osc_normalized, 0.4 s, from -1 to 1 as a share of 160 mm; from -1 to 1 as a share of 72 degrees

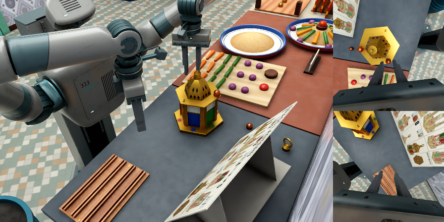R 467 -96 240, 0 0 -100, 82 -58 0, 42. L 386 253 181, 0 0 -100, -90 -44 0, 33. Base. Camera 939 -449 794, -53 52 -67, 75 66 -8

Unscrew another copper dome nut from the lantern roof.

[0.000, 0.000, 0.000, 0.000, 0.000, 0.000, 0.34, 0.003, 0.002, -0.146, 0.006, 0.004, 0.000, 0.49, 0.000, 0.000, 0.000]
